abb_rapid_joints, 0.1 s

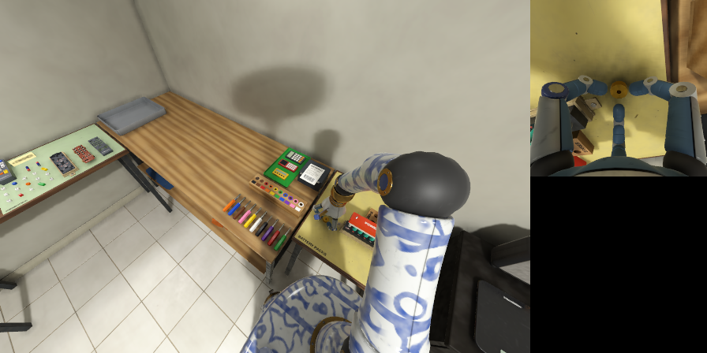R joints -31 34 -5 114 5 31 -17, 437 186 795, 0 0 -100, 78 63 0, 34, tips 0 -26 133, 21 12 133, -22 13 132. Torso joints 485. Base. Camera 2 196 1505, 51 38 -77, 59 -81 0
MoveAbsJ [-30.9,34.4,-5.4,114.3,5.1,31.4,-17.0], vmax, fine, tool0;
g_MoveTo 34.4;
Set_thumb [0.0,-25.7,132.6];
Set_index [21.5,12.3,132.7];
Set_middle [-21.6,12.9,132.5];
Set_torso [485.5];
Set_base [0.0,0.0,0.0];

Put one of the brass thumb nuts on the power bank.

MoveAbsJ [-30.6,35.4,-5.0,114.8,5.3,29.6,-17.2], vmax, fine, tool0;
g_MoveTo 34.7;
Set_thumb [0.0,-26.1,132.9];
Set_index [21.7,12.5,132.8];
Set_middle [-21.8,13.1,132.6];
Set_base [-0.1,0.0,0.0];
